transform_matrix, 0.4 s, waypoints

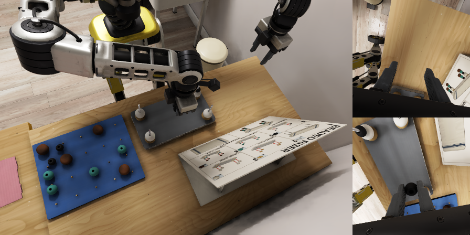R 450 9 156, -1 0 -100, 99 -10 -1, 22. L 377 370 175, 0 0 -100, 100 4 0, 53. Base. Camera 682 -173 740, -32 26 -91, 42 90 11
right matrix: 0.100 0.995 -0.009 0.450 0.995 -0.100 -0.003 0.009 -0.004 -0.009 -1.000 0.156; gripper: 0.022
left matrix: -0.042 0.999 -0.001 0.377 0.999 0.042 0.001 0.370 0.001 -0.001 -1.000 0.175; gripper: 0.053
base: 0.000 0.000 0.000

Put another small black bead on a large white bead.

right matrix: 0.007 1.000 -0.002 0.467 1.000 -0.007 0.002 0.131 0.002 -0.002 -1.000 0.136; gripper: 0.018
left matrix: -0.042 0.999 -0.001 0.377 0.999 0.042 0.000 0.370 0.000 -0.001 -1.000 0.176
